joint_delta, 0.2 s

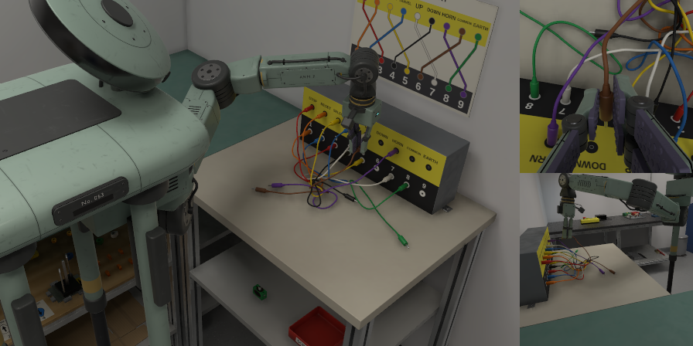R joints -38 108 80 88 -98 -96 -63, 797 -72 169, 19 5 -98, -19 98 1, 12. Torso joints 619. Base. Camera -312 -833 997, 57 58 -58, 73 -68 3

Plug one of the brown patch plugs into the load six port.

R524462533447542545611488 T498 B500500500
